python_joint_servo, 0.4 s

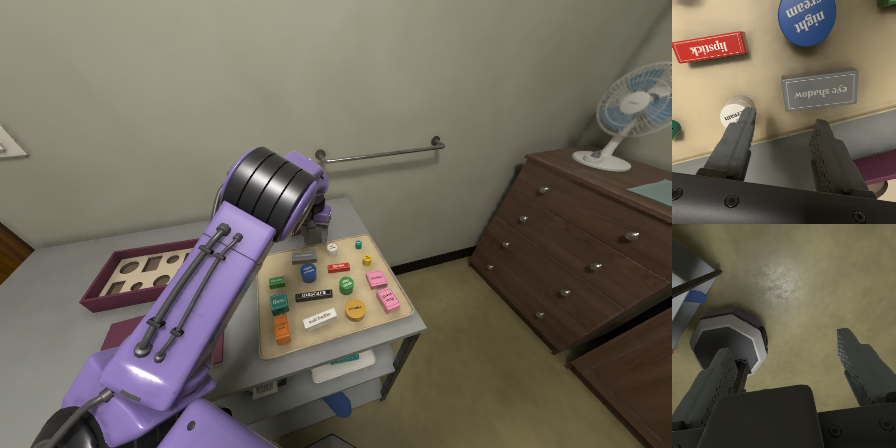R joints 153 -1 -41 78 48 -98 -10, 486 -471 304, 0 0 -100, 0 -100 0, 94. L joints 130 -12 -24 79 49 -70 9, 585 306 89, -1 1 -100, -23 97 1, 50. Torso joints 651. Base. Camera 128 34 597, 70 31 -64, 40 -92 0
right.servo_j([2.663, -0.013, -0.711, 1.358, 0.839, -1.709, -0.176])
right.gripper.move(0.094)
left.servo_j([2.264, -0.214, -0.418, 1.378, 0.858, -1.214, 0.158])
left.gripper.move(0.050)
torso.move(0.651)
base.move(0.000, 0.000, 0.000)

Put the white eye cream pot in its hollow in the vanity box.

right.servo_j([2.665, -0.013, -0.711, 1.360, 0.839, -1.709, -0.177])
left.servo_j([2.144, -0.222, -0.355, 1.199, 0.824, -1.223, 0.239])
